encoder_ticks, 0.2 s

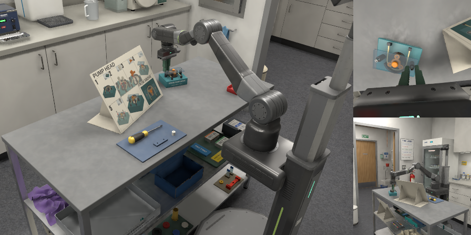R joints 2 68 32 0 80 -5, 786 -91 96, 0 0 -100, -5 100 0, 14. Torso joints 522. Base. Camera -496 1096 901, 59 -60 -54, -68 -73 6
2071,2819,2411,2049,2958,1993,14,522,0,0,2048

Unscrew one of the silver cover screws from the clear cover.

2071,2820,2410,2048,2960,2329,14,522,0,0,2048
